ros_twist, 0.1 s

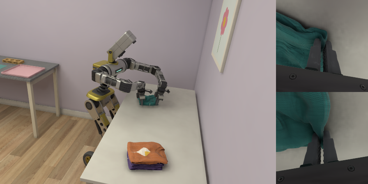R 333 66 800, 0 22 -98, 64 -75 -17, 7. L 444 151 802, -21 4 -98, 64 -75 -17, 7. Base. Camera 1130 -1558 1735, -42 81 -41, 87 49 8

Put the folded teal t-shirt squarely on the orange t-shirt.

right_twist: {linear: {x: -0.004, y: 0.007, z: -0.008}, angular: {x: 0.00, y: 0.00, z: 0.00}}
right_gripper: {position: 0.000}
left_twist: {linear: {x: 0.001, y: 0.007, z: 0.002}, angular: {x: 0.00, y: 0.00, z: 0.00}}
left_gripper: {position: 0.000}
cmd_vel: {linear: {x: 0.000, y: 0.000}, angular: {z: 0.00}}
